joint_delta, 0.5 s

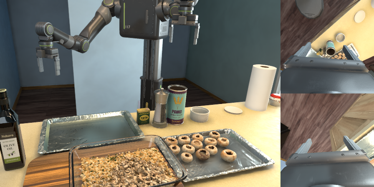R joints 48 11 68 13 -114 8, 640 -234 1093, 0 0 -100, 0 100 0, 110. L joints -13 137 133 120 -49 34, 343 366 1268, 0 0 -100, 0 100 0, 110. Torso joints 912. Camera 1388 696 1390, -83 -44 -35, -48 88 3

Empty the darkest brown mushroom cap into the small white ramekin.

R500500501500499500500 L505496502498495503500 T446
